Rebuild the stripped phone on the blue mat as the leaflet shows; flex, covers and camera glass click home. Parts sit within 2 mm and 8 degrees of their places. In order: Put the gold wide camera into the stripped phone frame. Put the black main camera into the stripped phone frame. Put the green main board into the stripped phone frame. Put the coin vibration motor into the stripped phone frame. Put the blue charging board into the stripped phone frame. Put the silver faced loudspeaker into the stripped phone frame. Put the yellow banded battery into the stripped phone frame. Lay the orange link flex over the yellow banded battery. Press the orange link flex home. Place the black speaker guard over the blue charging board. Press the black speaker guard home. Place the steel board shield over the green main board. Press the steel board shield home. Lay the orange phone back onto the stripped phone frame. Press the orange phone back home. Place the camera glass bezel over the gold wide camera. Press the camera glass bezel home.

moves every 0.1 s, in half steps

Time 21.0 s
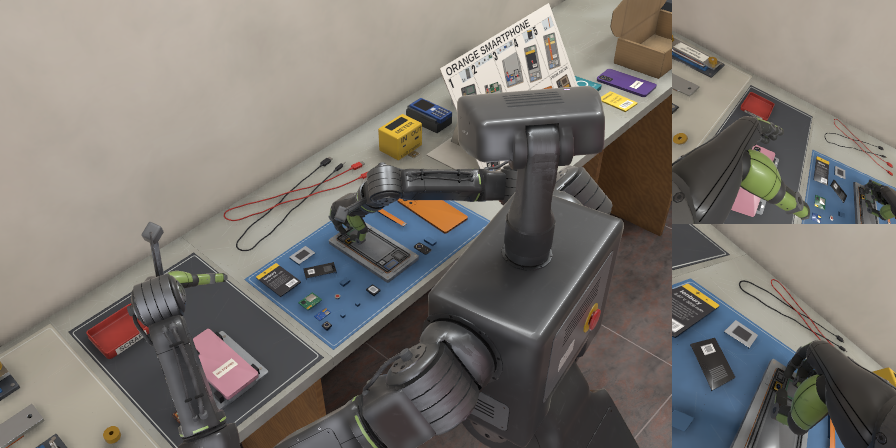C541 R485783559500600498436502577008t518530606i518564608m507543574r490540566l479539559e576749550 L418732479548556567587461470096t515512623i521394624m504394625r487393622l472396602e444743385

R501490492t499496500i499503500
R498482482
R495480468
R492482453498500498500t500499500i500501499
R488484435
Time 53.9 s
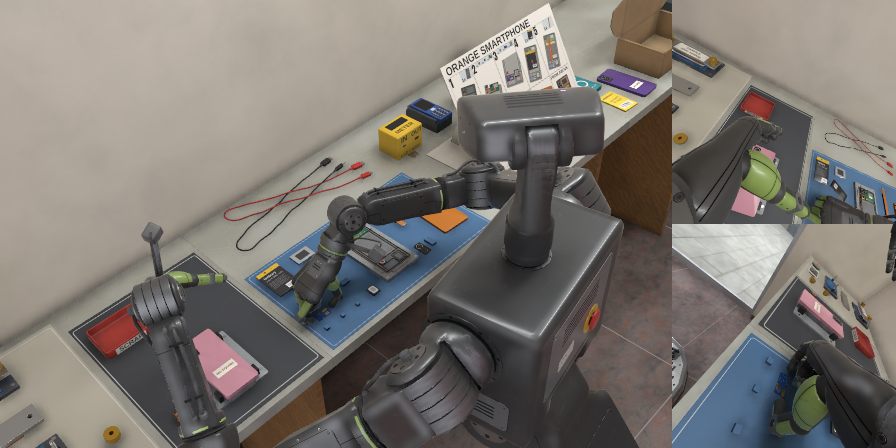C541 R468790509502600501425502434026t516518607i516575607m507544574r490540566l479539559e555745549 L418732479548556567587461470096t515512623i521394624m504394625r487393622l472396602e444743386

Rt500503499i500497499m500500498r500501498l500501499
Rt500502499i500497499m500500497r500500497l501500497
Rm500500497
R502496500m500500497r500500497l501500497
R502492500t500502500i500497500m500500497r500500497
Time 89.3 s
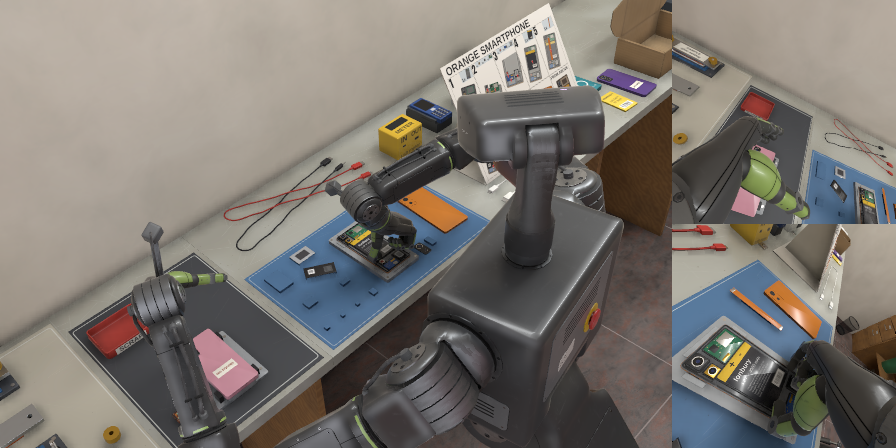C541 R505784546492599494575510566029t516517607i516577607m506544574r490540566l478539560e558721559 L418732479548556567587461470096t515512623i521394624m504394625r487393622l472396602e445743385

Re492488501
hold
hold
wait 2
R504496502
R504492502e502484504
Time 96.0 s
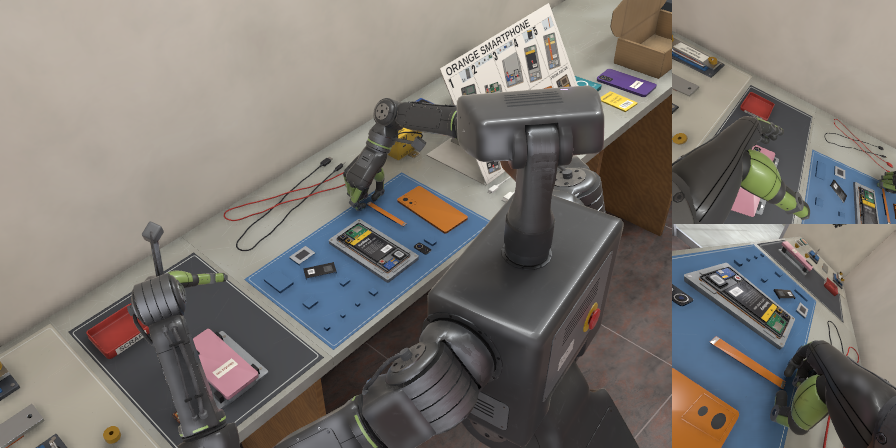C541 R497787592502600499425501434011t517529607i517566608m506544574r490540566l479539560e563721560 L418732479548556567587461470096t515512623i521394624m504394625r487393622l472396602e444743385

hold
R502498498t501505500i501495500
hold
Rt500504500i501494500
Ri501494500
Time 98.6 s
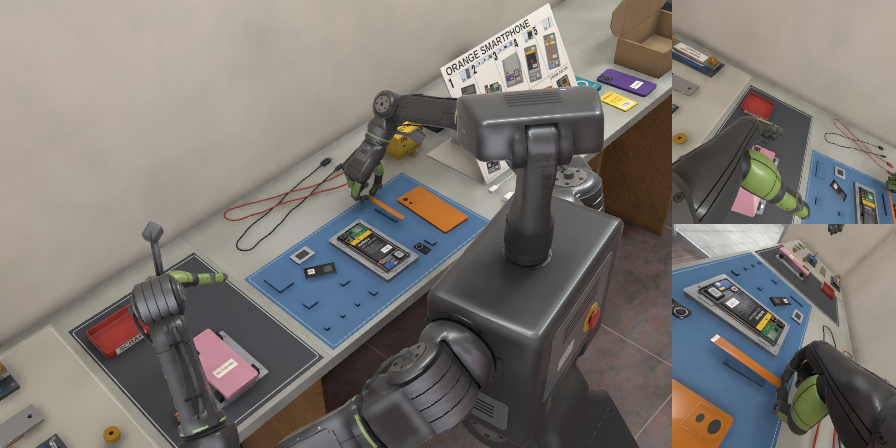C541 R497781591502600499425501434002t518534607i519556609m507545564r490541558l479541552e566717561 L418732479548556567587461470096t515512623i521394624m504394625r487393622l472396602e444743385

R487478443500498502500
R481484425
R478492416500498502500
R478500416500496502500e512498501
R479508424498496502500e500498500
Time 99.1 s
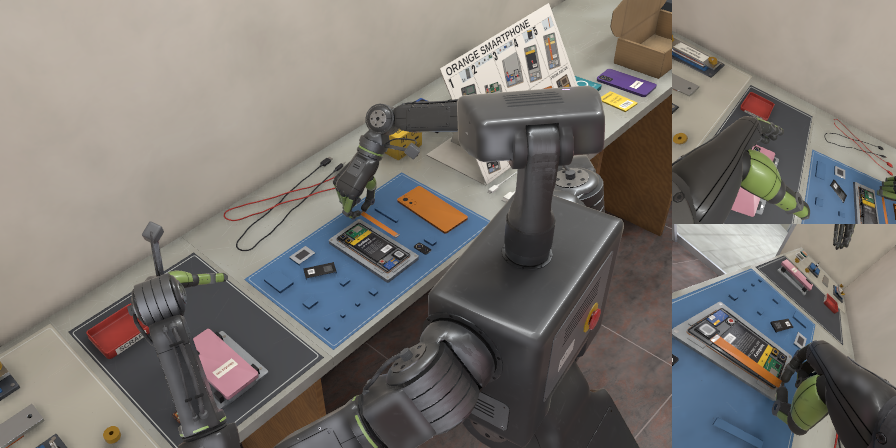C541 R491778571500600500426500432002t518534607i519556609m507545564r490541558l479541552e573715563 L418732479548556567587461470096t515512623i521394624m504394625r487393622l472396602e444743385

R485514441498496502500
R490520457
R496518474
R499512488
R500506496
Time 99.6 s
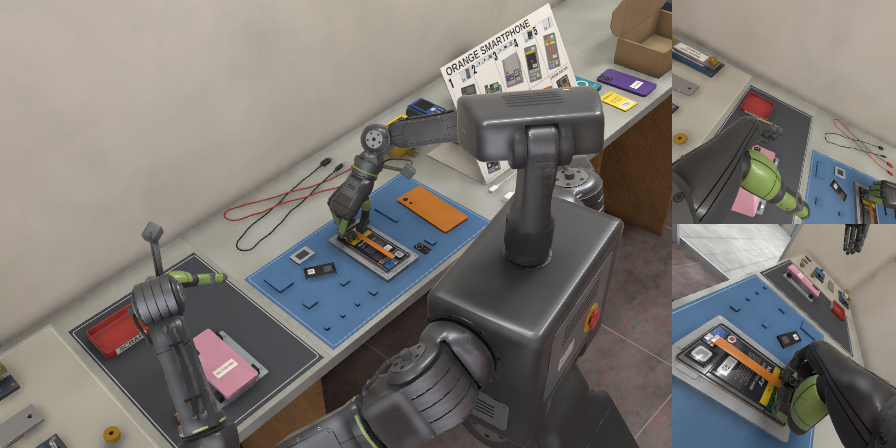C541 R488783562500600500428499431002t518534607i519556609m507545564r490541558l479541552e573717562 L418732479548556567587461470096t515512623i521394624m504394625r487393622l472396602e444743385

hold
hold
hold
R502500500
R502502500500500498500
R502504498
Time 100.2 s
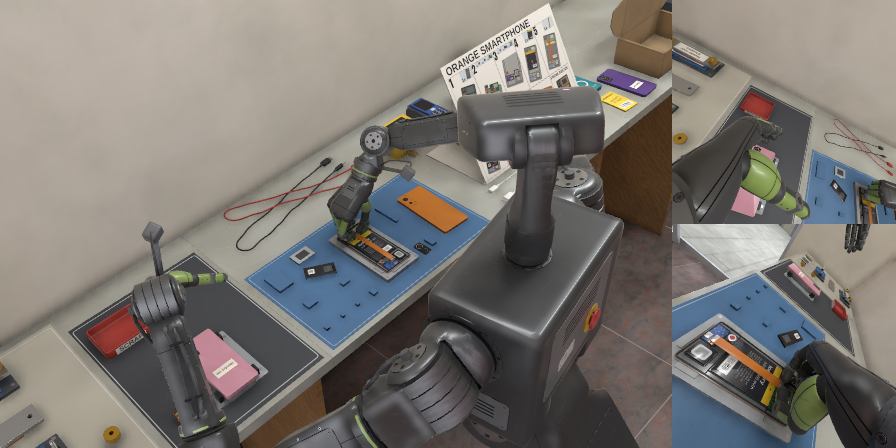C541 R487784562500600499428500431002t518534607i519556609m507545564r490541558l479541552e572717562 L418732479548556567587461470096t515512623i521394624m504394625r487393622l472396602e444743385

R502504498
hold
hold
hold
hold
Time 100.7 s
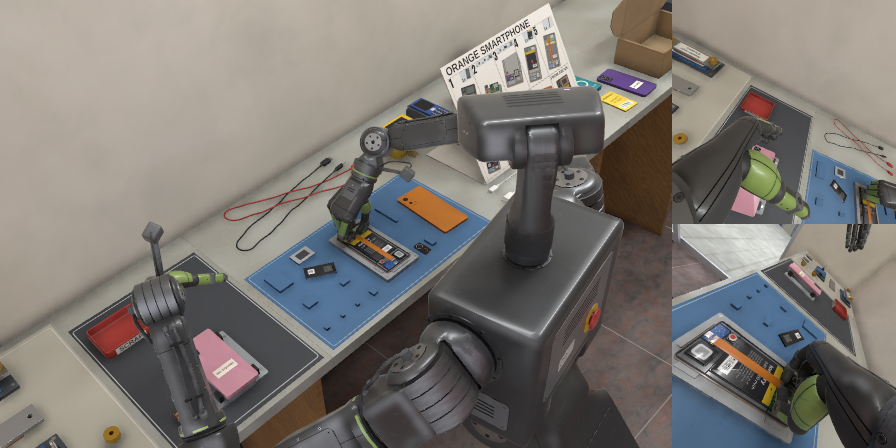C541 R487785562500600499428500431002t518533607i519555609m507545564r490541558l479541552e572718562 L418732479548556567587461470096t515512623i521394624m504394625r487393622l472396602e444743385

R502500500
hold
hold
R502500500t500503498i501496498r500501500
Rt500501499i500499499
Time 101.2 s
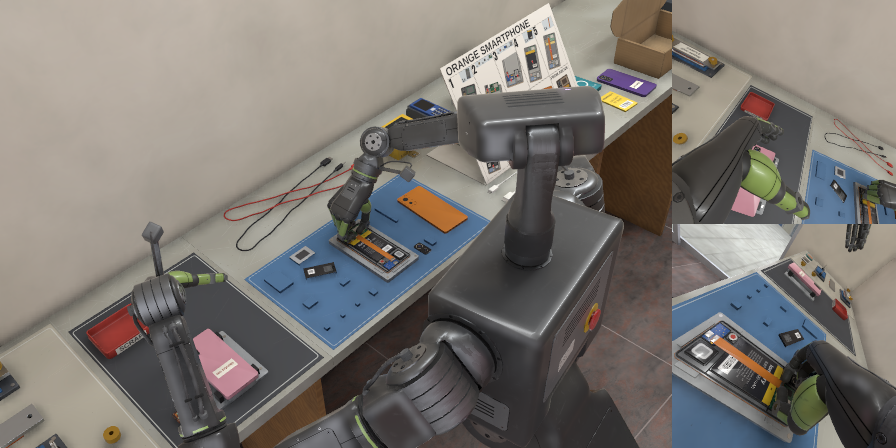C541 R488785562500600499428500431002t518533607i519555608m507545564r490542558l479541552e572718562 L418732479548556567587461470096t515512623i521394624m504394625r487393622l472396602e444743385

Rt500499500i500501500r500499500
Rt500496500i500503500r500499500
Ri500504500
Rt500498500
Rt500501500i499503501
R502496498i499503501
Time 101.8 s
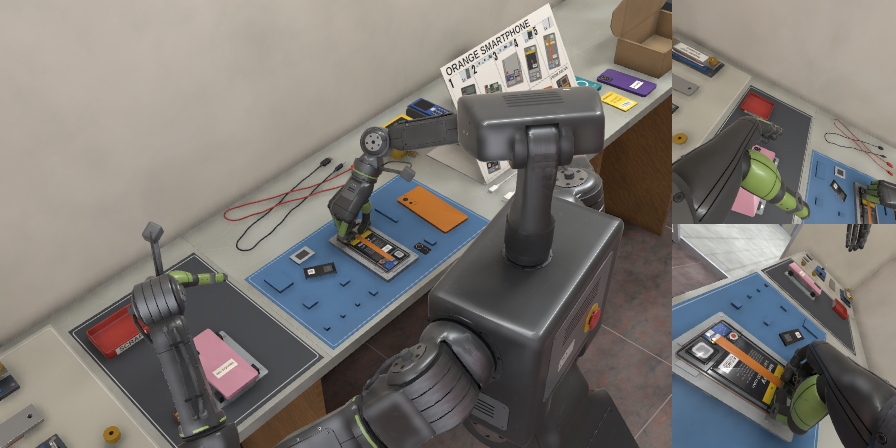C541 R488785562500600499428500431006t518530607i519558607m507545564r490541558l479541552e572718562 L418732479548556567587461470096t515512623i521394624m504394625r487393622l472396602e444743385

R502490498
R502486498i499502501
R500484498
R502488498i500502500m500499503r500500502l500499502
Rt499501500i500501500m500499506r500498503l501498503
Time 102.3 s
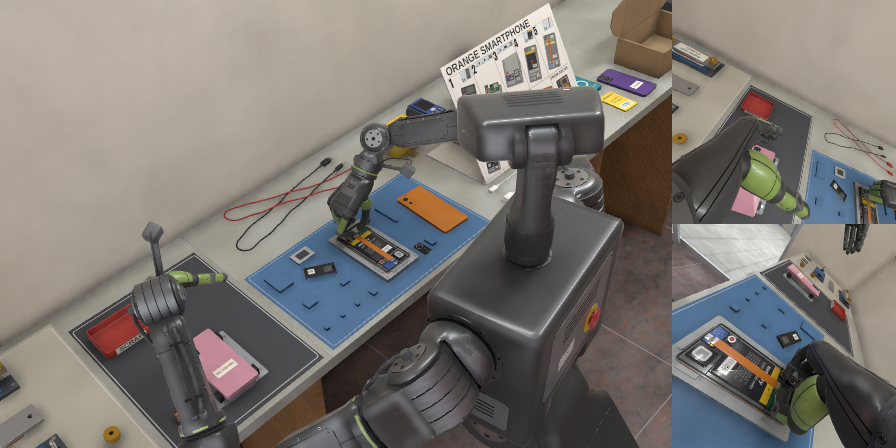C541 R488782562500600499427500431006t518531607i518561609m507544564r490541558l478541552e573717562 L418732479548556567587461470096t515512623i521394624m504394625r487393622l472396602e444743385

Rm500499507r500499506l500499505
Ri500500499m500500506l500499504
Rt500495499i500506499m500500504l500499503
R500496498t499484501i498517500r500500502l500500502
R500494498t498480510i497525514m500500502r500500502l501500502
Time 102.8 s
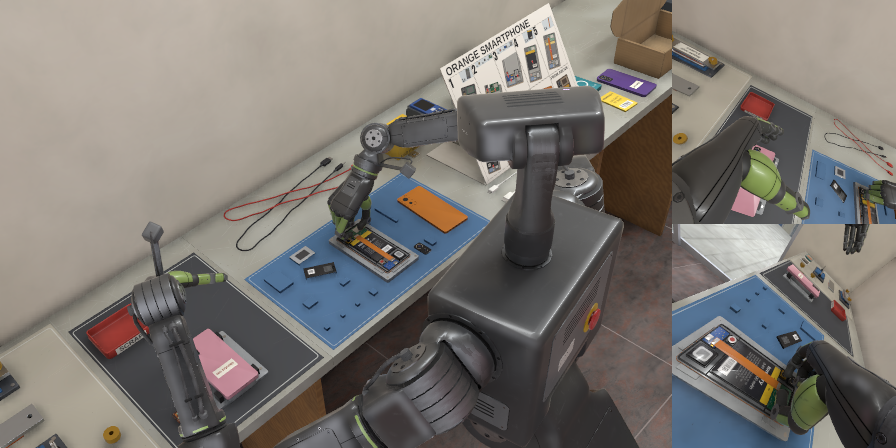C541 R488782562500600499428500431014t517527607i518568608m507543573r490540564l478539558e573717562 L418732479548556567587461470096t515512623i521394624m504394625r487393622l472396602e444743385

R502490498500508500500t498475517i497532518
R504488498500516500500t501473515i499522514r500501501
R506488495500524500500
R508488495500528502500t499489501i501503500
R507486493500530500500
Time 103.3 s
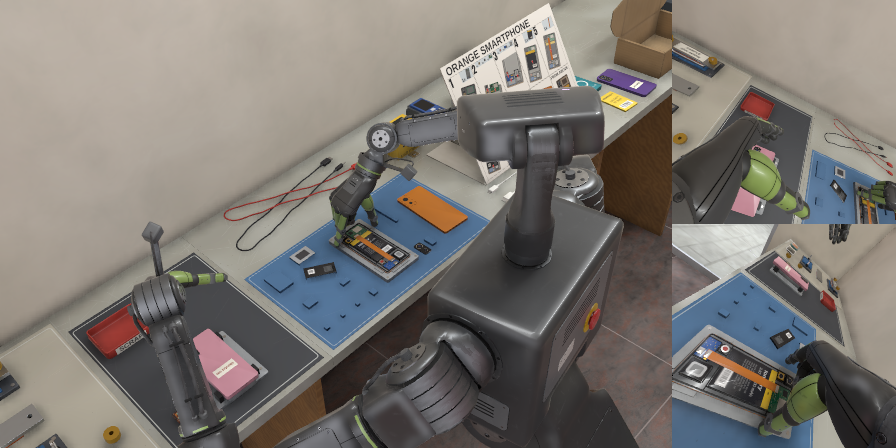C541 R488780561500600499419500442063t517493625i515599626m507543574r490540566l479539559e578715563 L418732479548556567587461470096t515512623i521394624m504394625r487393622l472396602e444743385

R509486491500534500500i500503499e526480502
R509488489500536500500e530478501
R511490491500538502500e528478501
R513494489500542500500
R511490489500544500500
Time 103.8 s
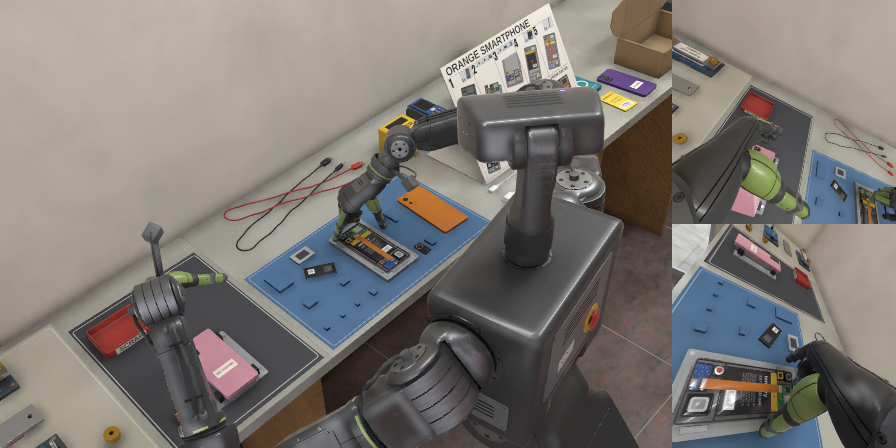C541 R491778559499600500403499476066t515492624i515602625m507543574r490540566l479539559e586709563 L418732479548556567587461470096t515512623i521394624m504394625r487393622l472396602e444743385

R511494487498544500500
R513496487498546500500
R513496489500546498500
R511494489500546498500
R511496489500546500500
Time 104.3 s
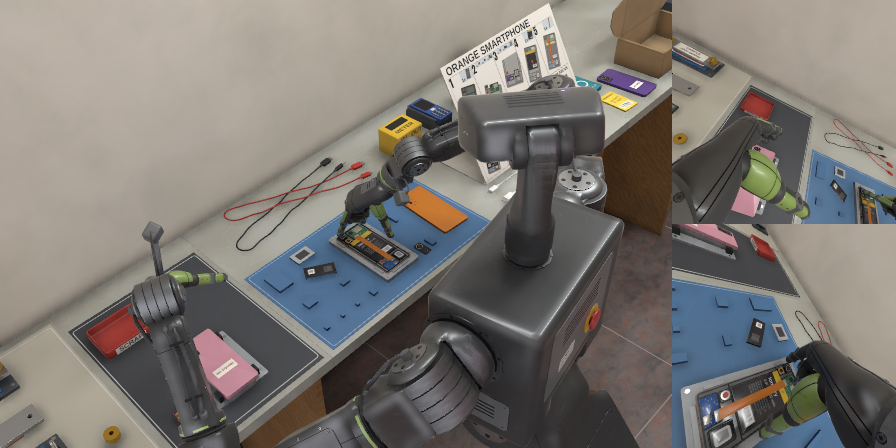C541 R494777556500600500402500518066t515492624i515602625m507543574r490540566l479539559e590707563 L418732479548556567587461470096t515512623i521394624m504394625r487393622l472396602e444743385

R511498489500544500500
R511498491500544500500
R511498489500542500500
R511500489500538500500
R511502489500536500500e480504502
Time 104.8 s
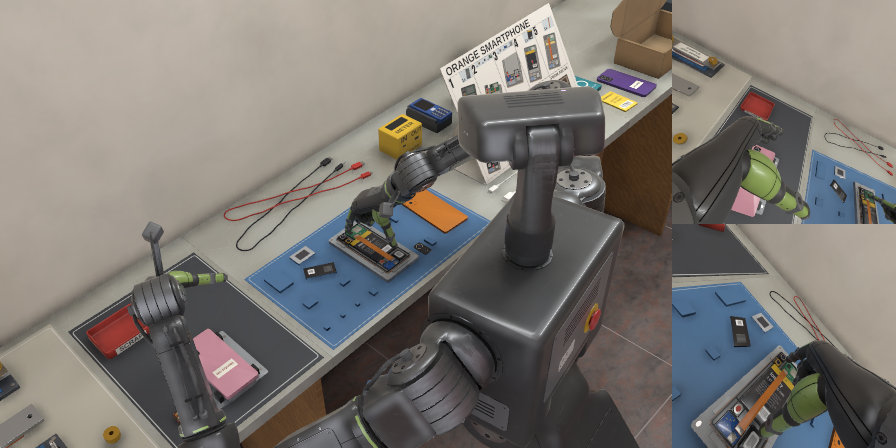C541 R496777554499600501417499555066t515492624i515602625m507543574r490540566l479539559e588711563 L418732479548556567587461470096t515512623i521394624m504394625r487393622l472396602e444743385

R511504491500532500500e480500502
R509502491500528500500
R507504493500524498500
R506504495500520498500
R502504498500512500500
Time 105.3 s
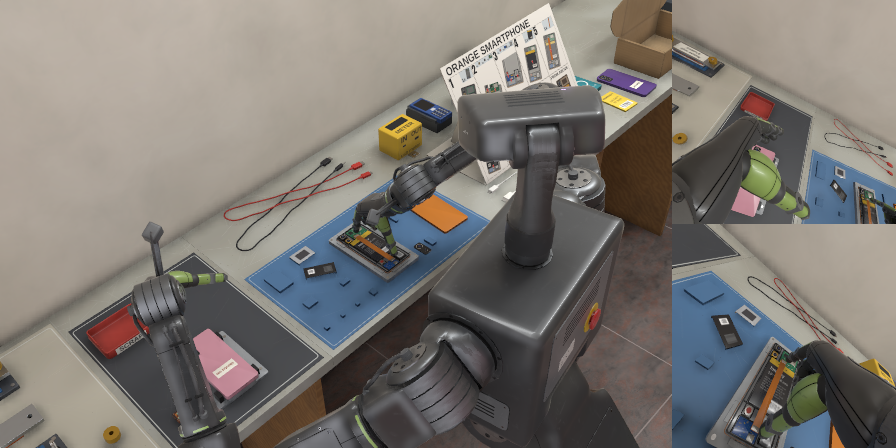C541 R498778552500600501433499575066t515492624i515602625m507543574r490540566l479539559e584712563 L418732479548556567587461470096t515512623i521394624m504394625r487393622l472396602e444743385

R502502498
hold
hold
hold
R500504500
R500508498
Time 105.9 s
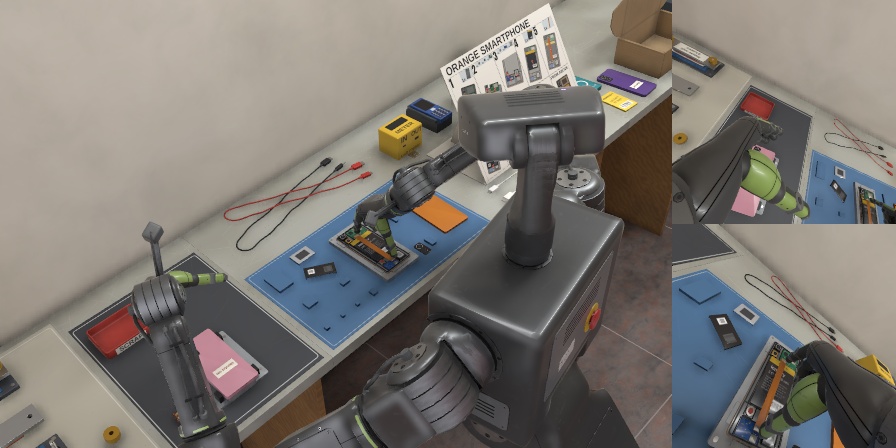C541 R498779552500600501435499576066t515492624i515602625m507543574r490540566l479539559e583712563 L418732479548556567587461470096t515512623i521394624m504394625r487393622l472396602e444743385

R502512496
R504510498
R506512497
R506516495
R506520495
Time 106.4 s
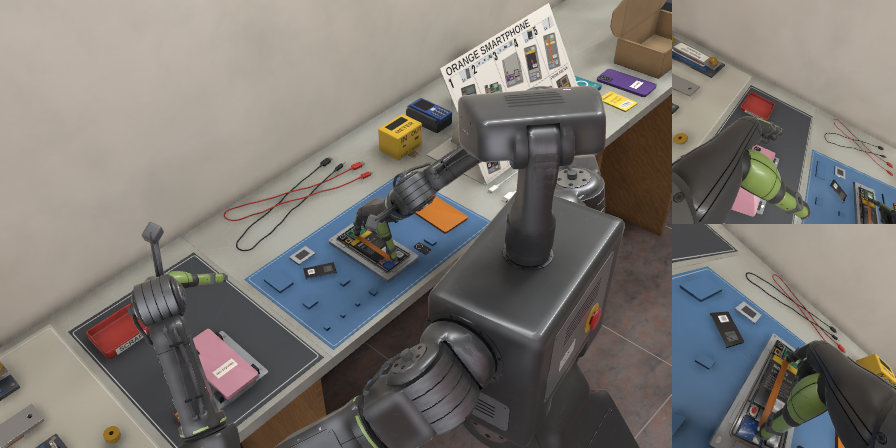C541 R498781552499600502435498576067t515491624i515603625m507543574r490540566l479539559e583713563 L418732479548556567587461470096t515512623i521394624m504394625r487393622l472396602e444743385

R508524495t501500500
R508526495
R510528495
Rt503501501i502498501
R510526495
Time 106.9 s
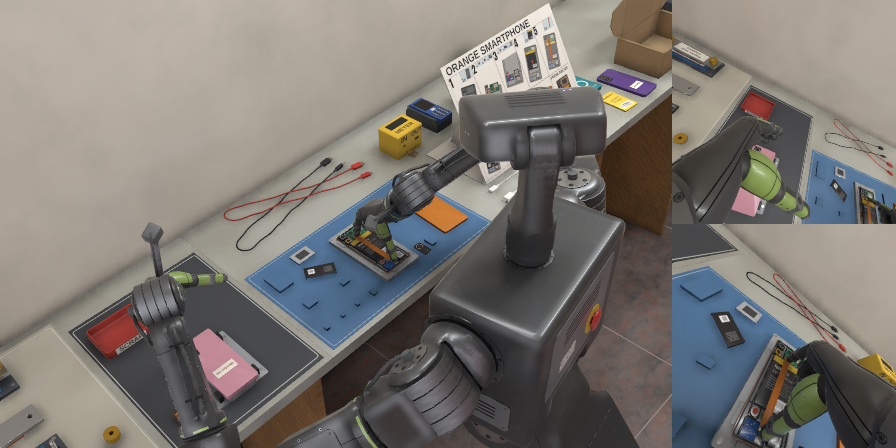C541 R498781552499600501435499576067t513491624i514603624m507543574r490540566l479539559e582714563 L418732479548556567587461470096t515512623i521394624m504394625r487393622l472396602e444743386

R508518497
R508508497t504501501
R504500500
R502492500i501497501
R502482500
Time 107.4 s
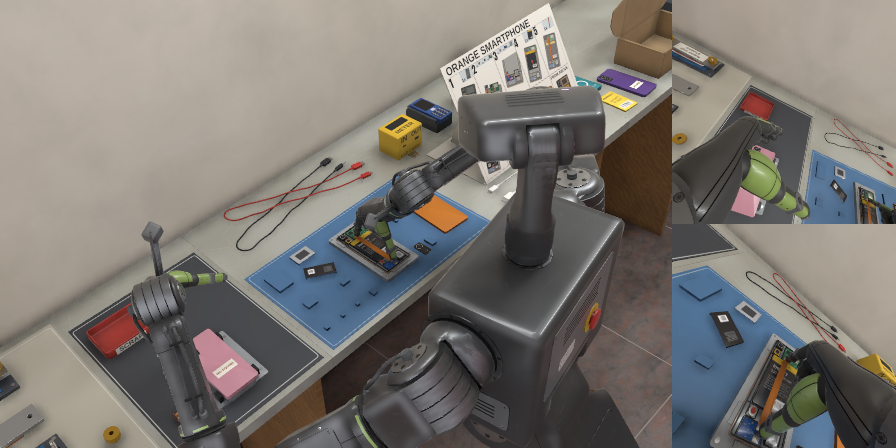C541 R498780552500600501435499576066t516492624i516602625m507543574r490540566l479539559e583713563 L418732479548556567587461470096t515512623i521394624m504394625r487393622l472396602e444743386

R502478498t501500500i500499500
R502484498t498499500i499501500
Ri499502500
hold
hold
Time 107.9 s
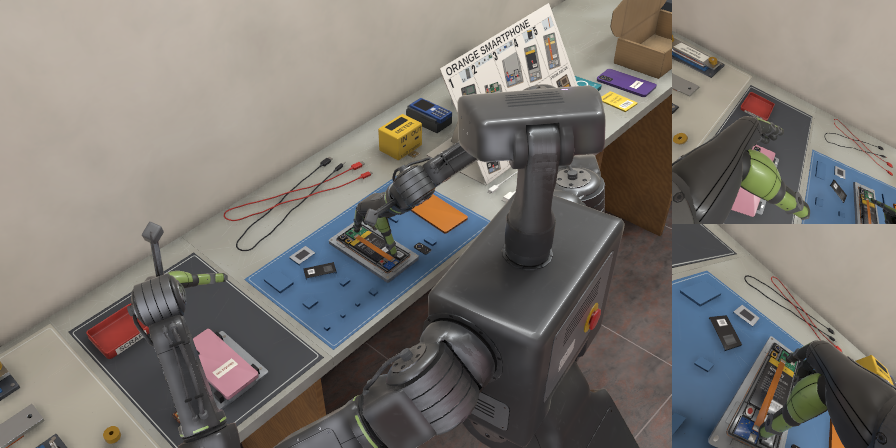C541 R498778552500600501435499576066t515491624i515601625m507543574r490540566l479539559e583712563 L418732479548556567587461470096t515512623i521394624m504394625r487393622l472396602e444743385

R500490500t500506500i500495500
R498484498t500513500i500490500
R489478493500504500500t500512498
R479478488500510500500t500510494e462488501
R466480483502516502500t500511487i500493489
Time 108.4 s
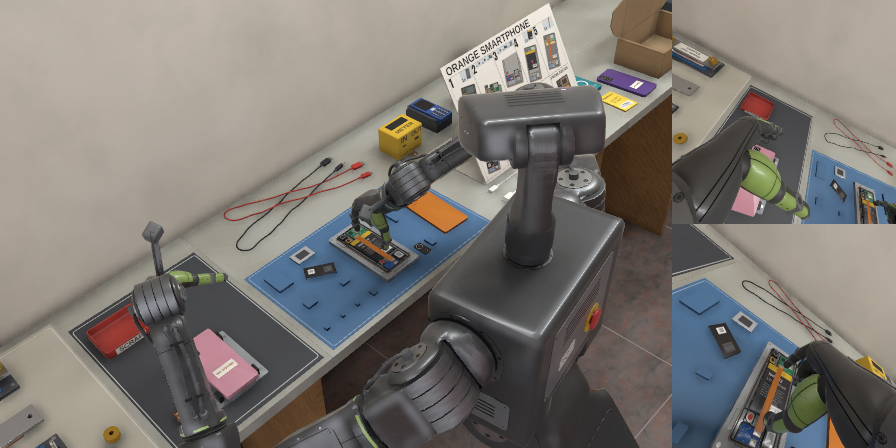C541 R495774551499600501437499578046t515505623i515590626m507543574r490540566l479539559e580711563 L418732479548556567587461470096t515512623i521394624m504394625r487393622l472396602e444743385

R456484480502520502500t500511484i500489483
R452492476502522502500t501510487i501489483
R449498475502524502500t500505493i500497492
R447504475504526502500t500503498i500497497
R450510476504526502500t500503500i500500501
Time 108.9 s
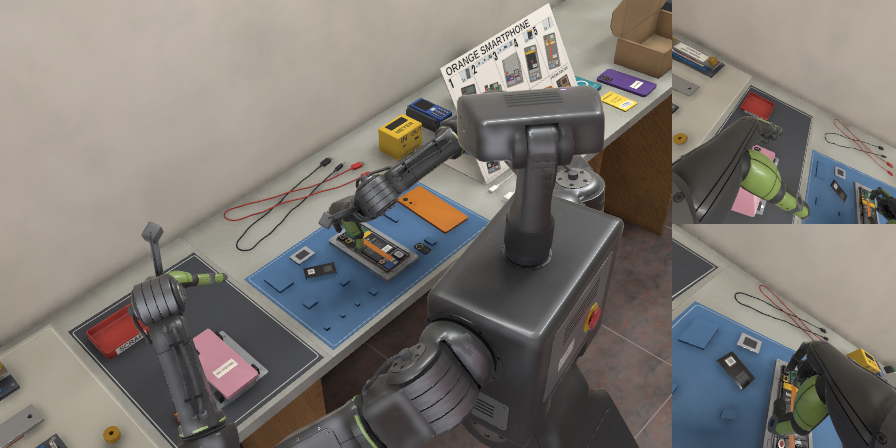C541 R483772546498600504453496588028t516518606i516578608m507543574r490540566l479539559e558713560 L418732479548556567587461470096t515512623i521394624m504394625r487393622l472396602e444743385

R452518478502526502500t500504500i500497500m500500497r500500497l500500498
R456524480502524502500t501500500i500499499m499500500r500500501l500500501e427516467
R464528481504522502500t501501500i501496498m500500499r500500499l500500499
R473532486504520500500t500498500i500499499m500500502r500500502l500500501
R483532492502518500500
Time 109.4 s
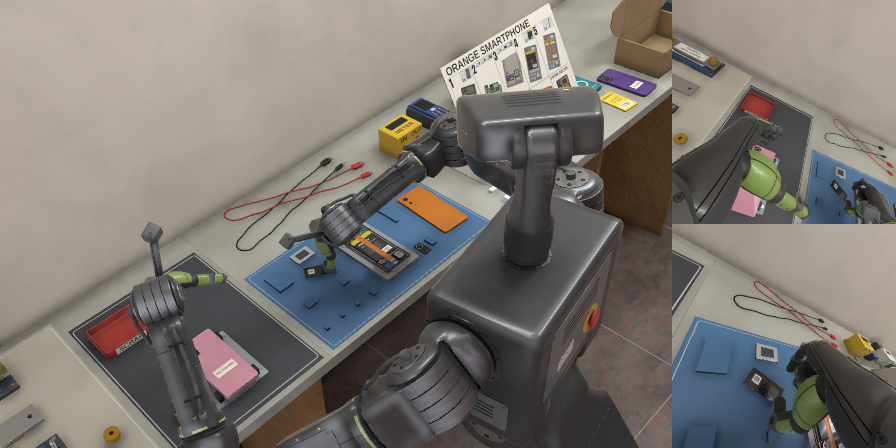C541 R470780540499600508476492597023t517520606i516574607m506543573r490540565l479539559e540718552 L418732479548556567587461470096t515512623i521394624m504394625r487393622l472396602e444743385

R492528497500514502500
R498520498
R502510498
R504504500
hold
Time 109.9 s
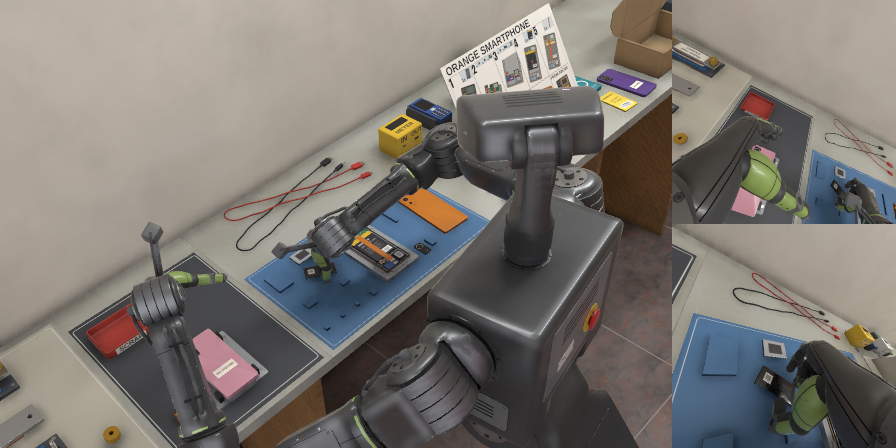C541 R469785540498600508483492598025t516519606i516575607m506543574r490540566l478539559e538722549 L418732479548556567587461470096t515512623i521394624m504394625r487393622l472396602e444743385

hold
R502498500
hold
R502504500
R502512502
R502514502
R502510502
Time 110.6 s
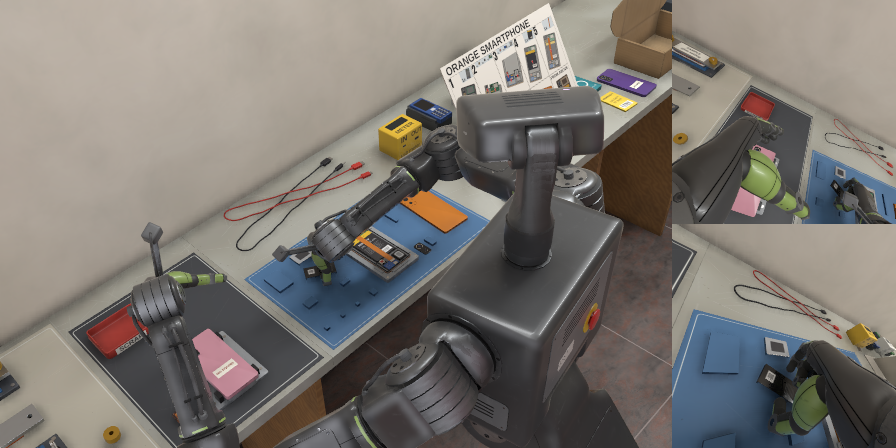C541 R469787540498600508482492598025t516519606i516575607m506543574r490540566l478539559e538723549 L418732479548556567587461470096t515512623i521394624m504394625r487393622l472396602e444743385

R502506500
R502504500
hold
hold
Rt501505500i501494500
Rt501504500i500499500
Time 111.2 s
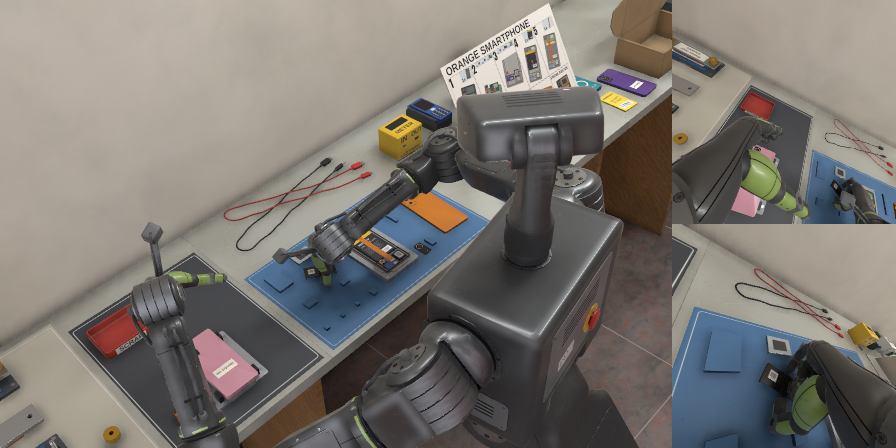C541 R468788540498600508482492598024t516519606i516574607m506543574r490540566l478539559e538724549 L418732479548556567587461470096t515512623i521394624m504394625r487393622l472396602e444743385

Ri500497499m500500498r500500498l501500499
Rt500503499i500498499m500500497r500500497l501500497
Rm500500497r500500497
Ri500497500m500500497r500500497l501500497
Rt500502500i500497500m500500497r500500497l500500498
Rt500502501i500496501m500500503r500500503l500500503
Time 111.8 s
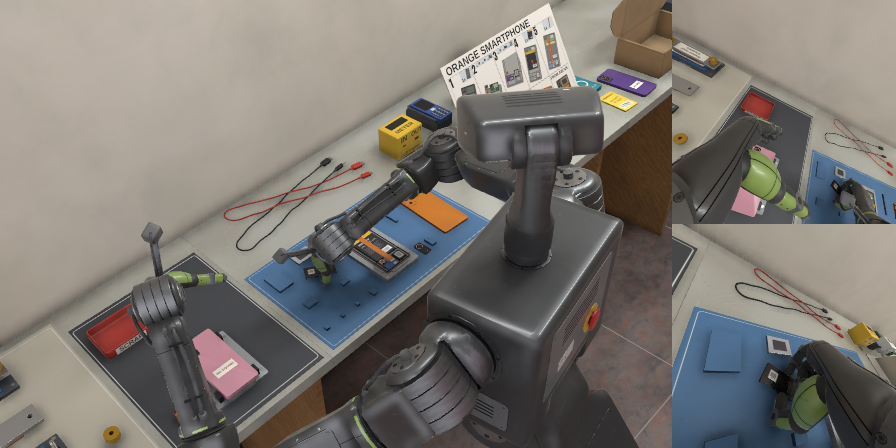C541 R468788540498600508482492598016t517525605i517568607m506544570r490540562l479539556e538724549 L418732479548556567587461470096t515512623i521394624m504394625r487393622l472396602e444743385

Rt501503501
Rt500499500i500499500
Rt500502499i500498499m500500499r500501499l500501499
Rm500500497r500500497l501500497
Rt501504499i501496499
R504496500m500500497r500500497l501500498
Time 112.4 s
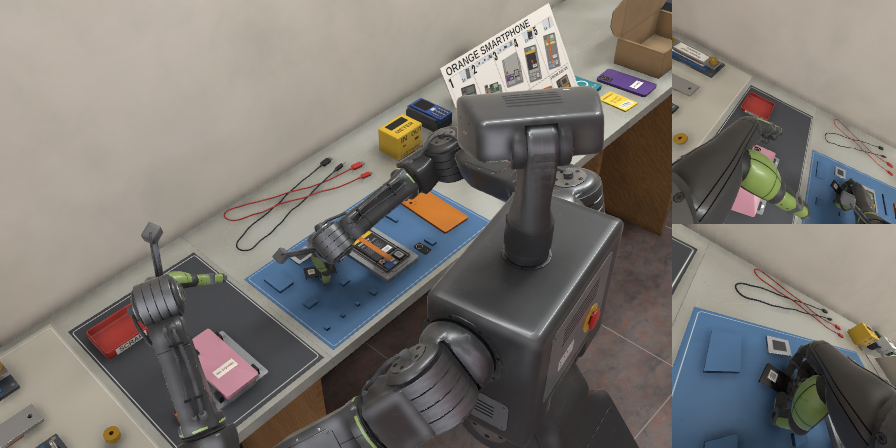C541 R468788540498600508482492598014t517526606i517568607m506543571r490540563l479539557e538724549 L418732479548556567587461470096t515512623i521394624m504394625r487393622l472396602e444743385

R502492500m500500497r500500497l500500498
R502488500m500500497l500500498
R502484500m500500497r500500497l500500498
R502480500
R502480500m500500497r500501498l500501499
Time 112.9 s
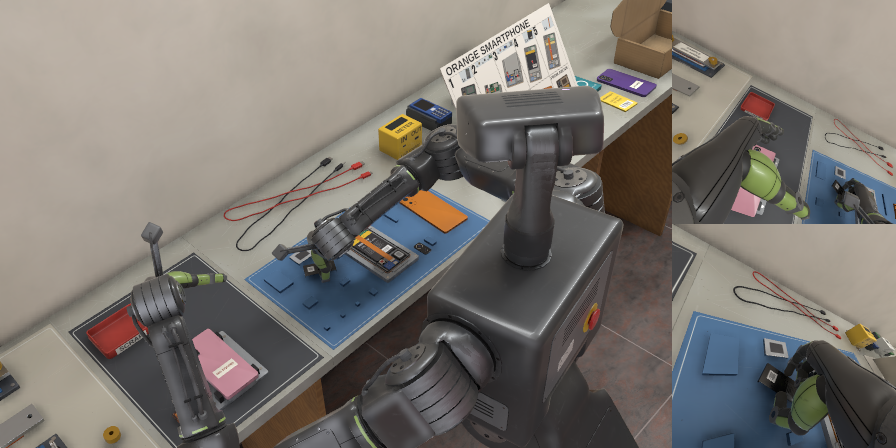C541 R468785540498600508482492598014t517527606i518567608m506544567r491540559l479539554e538723549 L418732479548556567587461470096t515512623i521394624m504394625r487393622l472396602e444743385

R504486500
hold
Rt500503499i500496498m500501499r499501499l500501499
hold
hold
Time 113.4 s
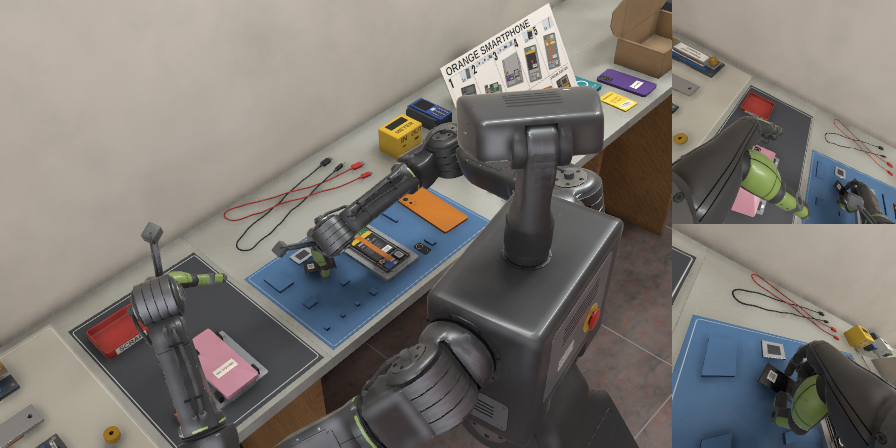C541 R469784540498600508482492598014t517527606i517567607m506544564r490541558l478541552e538722550 L418732479548556567587461470096t515512623i521394624m504394625r487393622l472396602e444743385

R508488501e500486504
R518478502e511482511
R536474503500492500500
R553476505498482500500
R571482508498474500500
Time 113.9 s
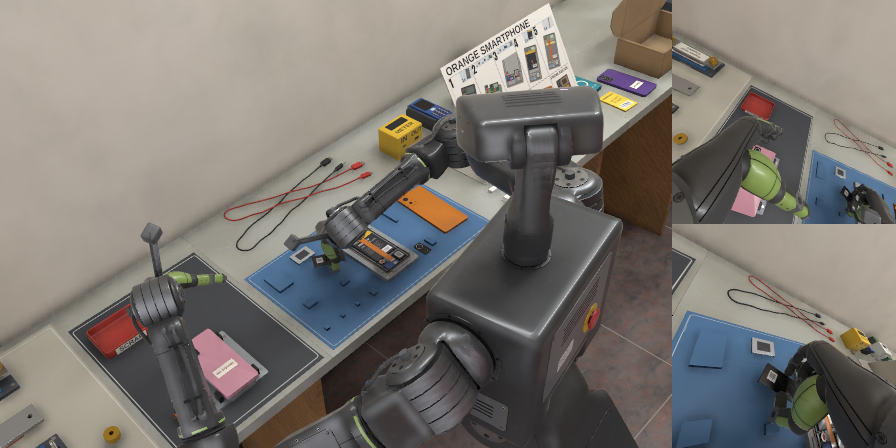C541 R474780540498600508478492597014t517527606i517567607m506544564r490542558l478541552e545718554 L417732479548556567587461470096t515512623i521394624m504394625r487393622l472396602e444743385

R585486508498468500500
R591492508498464498500
R591500508496464498500e611480528
R583506508496466498500
R573510505498468496500
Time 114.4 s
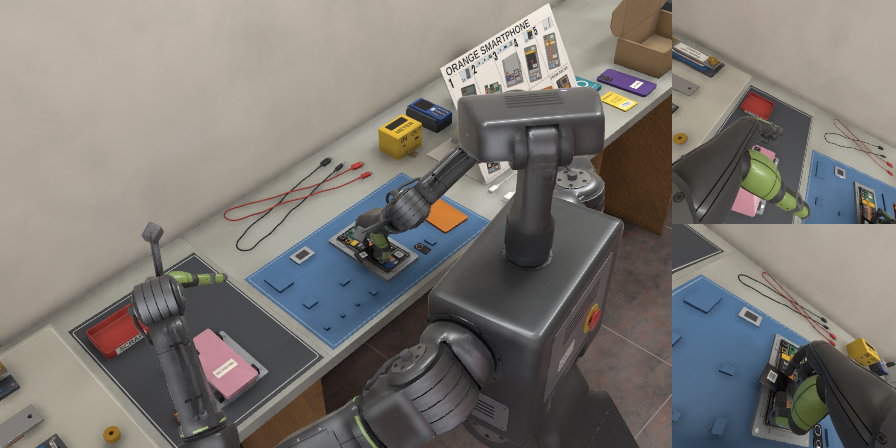C541 R499779543497600504447495584014t517527606i517567607m506544564r490542558l478541552e574714563 L418732479548556567587461470096t515512623i521394624m504394625r487393622l472396602e444743385

R555514503500472498500
R538518503498478498500
R522516502498488498500
R510512499
R504506498
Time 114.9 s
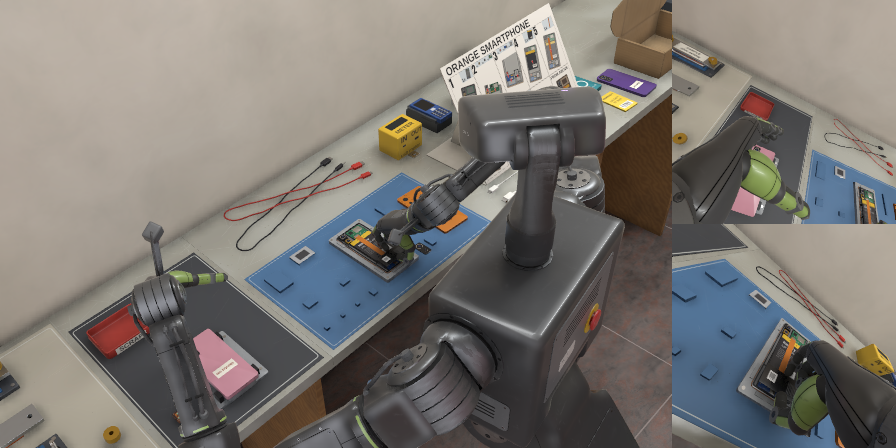C541 R508783543499600502433498574014t517527606i517567607m506544564r490542558l478541552e588714563 L418732479548556567587461470096t515512623i521394624m504394625r487393622l472396602e444743386

hold
hold
R502500500498498500500
R500504500498498498500
R500506500
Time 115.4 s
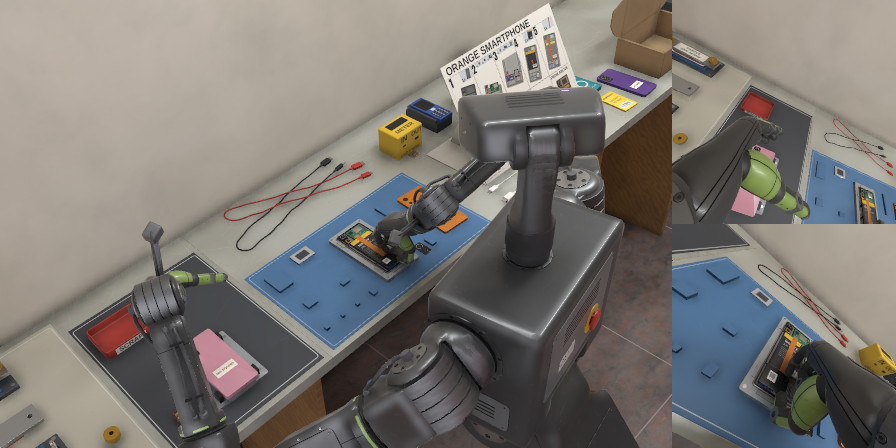C541 R508784543500600501433499574014t517527606i517567607m506544564r490542558l478541552e588714563 L418732479548556567587461470096t515512623i521394624m504394625r487393622l472396602e444743385

R500504498
R502502498
hold
hold
Rt500502499i501498499
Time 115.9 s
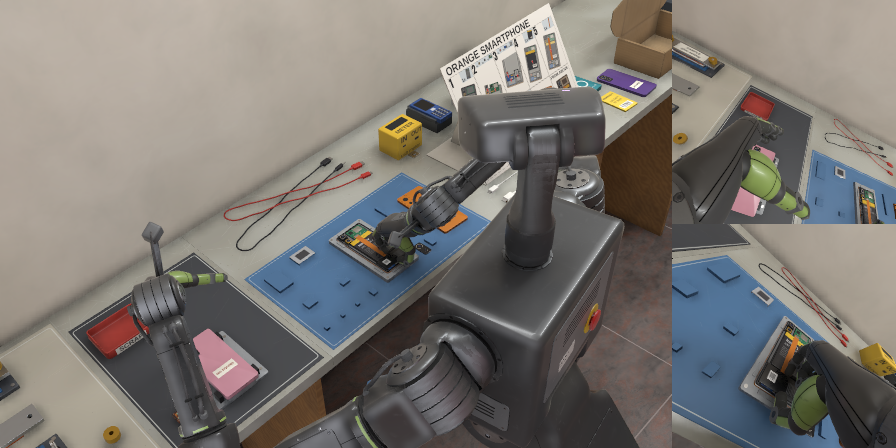C541 R508785543500600501433499574014t517527606i517567607m506544564r490542558l478541552e587714563 L418732479548556567587461470096t515512623i521394624m504394625r487393622l472396602e444743385

Rt500500501i500499500
Rt500498500i500502500
Rt499495500i499504500
Rt499494500i499505500
hold
